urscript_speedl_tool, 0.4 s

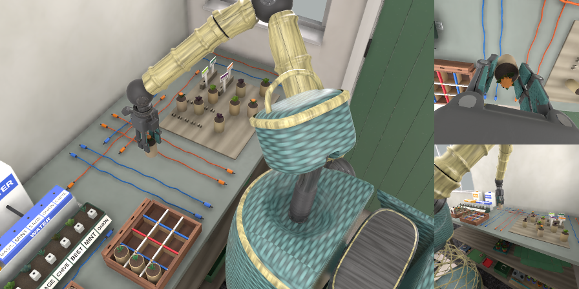R -236 1071 970, 0 100 1, 63 -1 78, 44. Base. Camera 2060, 0 75 67, 100 -1 0

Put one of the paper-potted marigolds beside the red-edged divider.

speedl(in_tool([-0.127, -0.203, -0.002, 0.00, -0.01, -0.16]), a=5)
rq_move(159)
set_base([0.000, 0.000, 0.000])
